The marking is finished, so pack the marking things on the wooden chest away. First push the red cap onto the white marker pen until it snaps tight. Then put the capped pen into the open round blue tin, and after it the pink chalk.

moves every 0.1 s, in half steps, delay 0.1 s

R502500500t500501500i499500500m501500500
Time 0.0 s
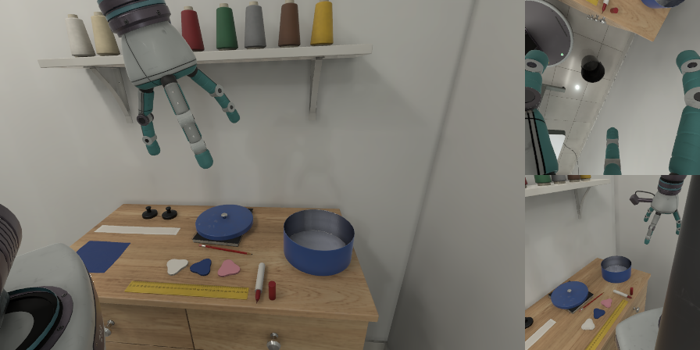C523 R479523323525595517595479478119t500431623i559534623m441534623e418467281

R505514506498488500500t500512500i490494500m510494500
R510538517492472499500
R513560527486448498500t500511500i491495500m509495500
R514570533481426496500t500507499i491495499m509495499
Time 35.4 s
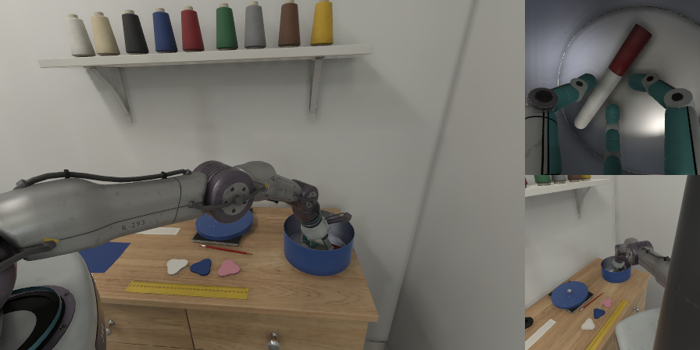C523 R543621390537587532451548427036t500475623i522513623m478512623e481549337

hold
hold
R500478496
R500456496
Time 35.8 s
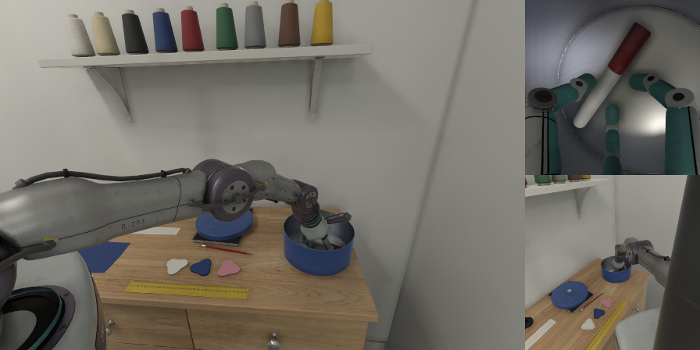C523 R542621390537587532451548427036t500475623i522512623m479512623e481548337

R500430496
R496416496498498500500t500494500i505503500m494503500
R479410492494488501500t500488500i510506500m490506500
R456416487486474500500
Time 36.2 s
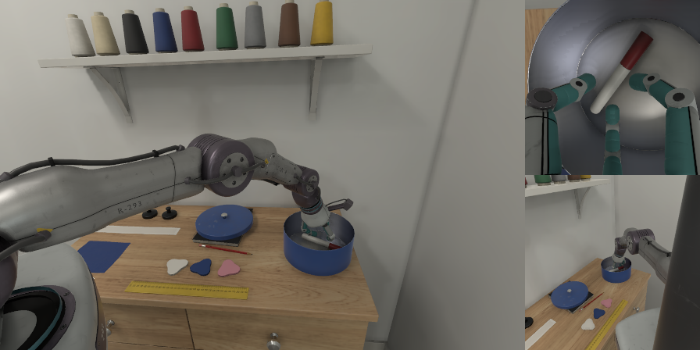C523 R542606390536587532452547426041t500472623i523514623m476514623e481530337

R431434479479458496500
R415456473473444495500t500498500
R402478470471434493500
R398496471469428493500
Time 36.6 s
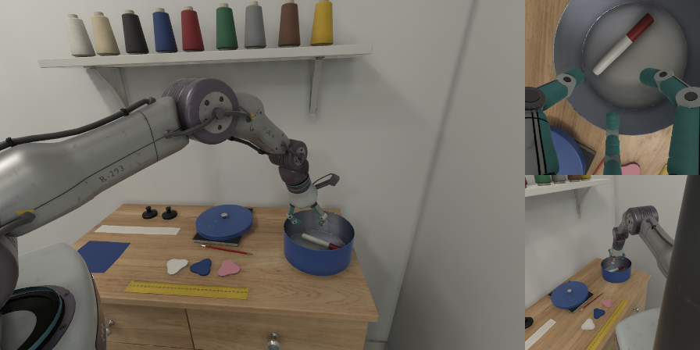C523 R527594386530591529480536409059t500463623i531518623m469518623e474510336

R398512473469424495500
R400526473471422495500
R403536474474420497500
R405542474474420499500
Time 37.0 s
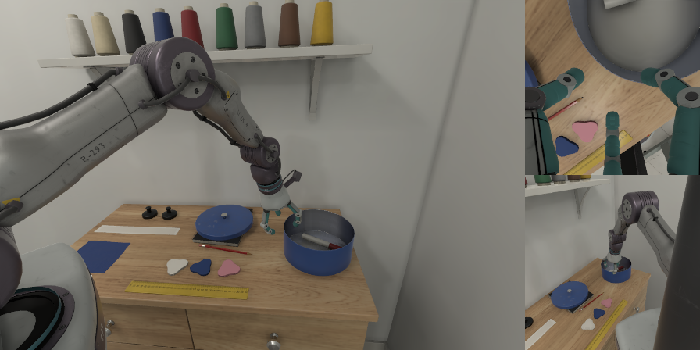C523 R509597382521595524526518405059t500463623i532518623m469518623e469504336

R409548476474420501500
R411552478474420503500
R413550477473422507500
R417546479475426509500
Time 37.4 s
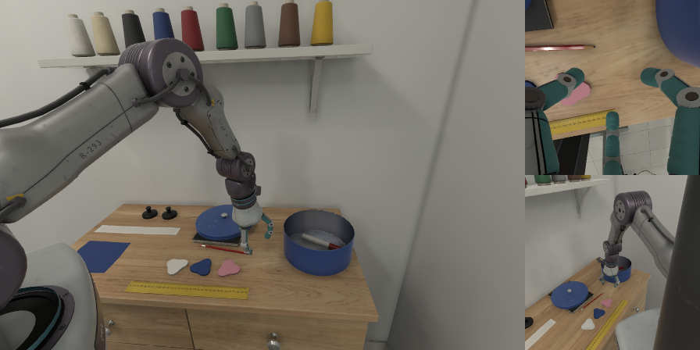C523 R488608376509599513578501438059t500463623i532518623m469518623e463505342

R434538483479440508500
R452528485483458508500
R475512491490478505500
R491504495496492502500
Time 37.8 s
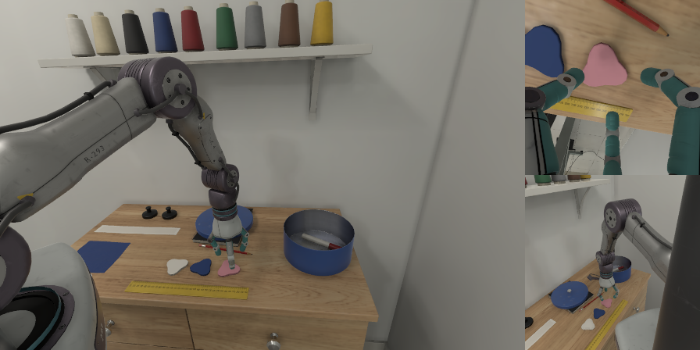C523 R475615373501600501596500471059t500463623i532518623m469518623e460509347

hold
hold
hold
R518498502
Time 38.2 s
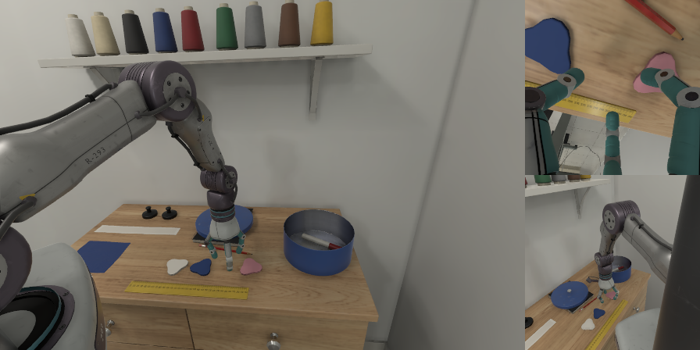C523 R475616373500600500596500473059t500463623i532518623m469518623e460510347

R539498504500498500500
R555500506500496500500
R559500508500496500500
R549500507502496500500
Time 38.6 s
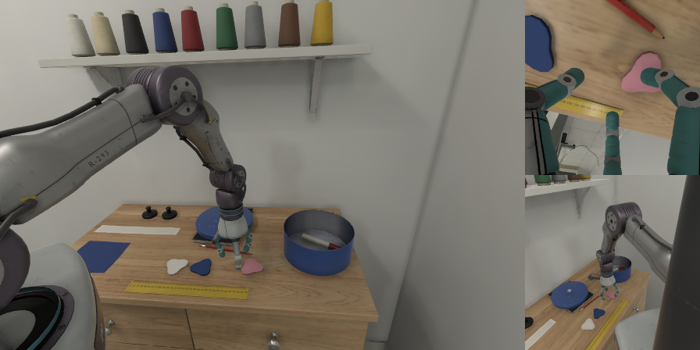C523 R482616374500600500597500474059t500463623i532518623m469518623e463512346

R534500502
R518498500502498500500
hold
hold
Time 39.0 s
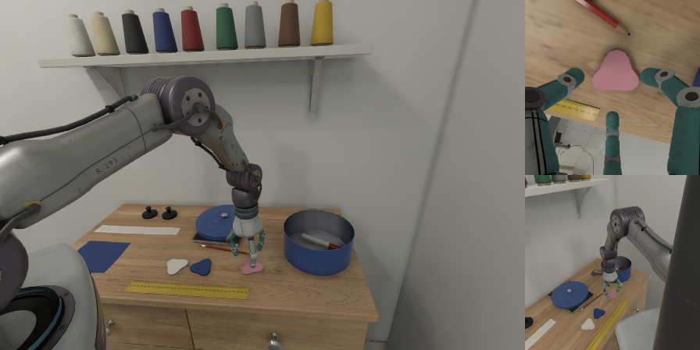C523 R490616375500600500597500476059t500463623i532518623m469518623e467515345

R498500498500500500500
hold
R500502498
R504516496500502500500
R506532495500504500500
